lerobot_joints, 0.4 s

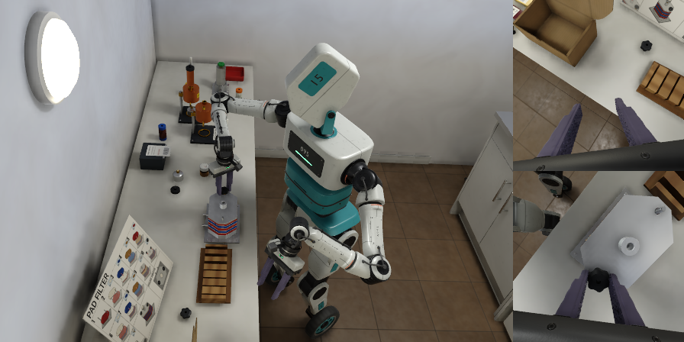R joints 71 60 -76 128 81 -94 157, 353 -236 131, 0 0 -100, 100 -2 0, 37. L joints 50 52 -37 116 56 -102 50, 509 301 204, 41 5 -91, 13 -99 0, 60. Torso joints 400. Base. Camera 1116 945 1553, -46 -58 -68, -82 56 7
{"right_j1.pos": 70.9, "right_j2.pos": 60.4, "right_j3.pos": -75.6, "right_j4.pos": 127.7, "right_j5.pos": 81.2, "right_j6.pos": -93.8, "right_j7.pos": 156.7, "right_grip.pos": 29, "left_j1.pos": 50.1, "left_j2.pos": 52.3, "left_j3.pos": -36.6, "left_j4.pos": 115.9, "left_j5.pos": 55.6, "left_j6.pos": -102.3, "left_j7.pos": 49.6, "left_grip.pos": 47, "t1.pos": 399.5, "forward.pos": 0.0, "left.pos": 0.0, "turn_left.pos": 0.0}

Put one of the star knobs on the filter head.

{"right_j1.pos": 70.8, "right_j2.pos": 60.4, "right_j3.pos": -75.5, "right_j4.pos": 127.2, "right_j5.pos": 81.7, "right_j6.pos": -93.7, "right_j7.pos": 156.3, "right_grip.pos": 37, "left_j1.pos": 50.1, "left_j2.pos": 52.2, "left_j3.pos": -36.6, "left_j4.pos": 115.9, "left_j5.pos": 55.6, "left_j6.pos": -102.3, "left_j7.pos": 49.6, "left_grip.pos": 47, "t1.pos": 399.6, "forward.pos": 0.0, "left.pos": 0.0, "turn_left.pos": 0.0}
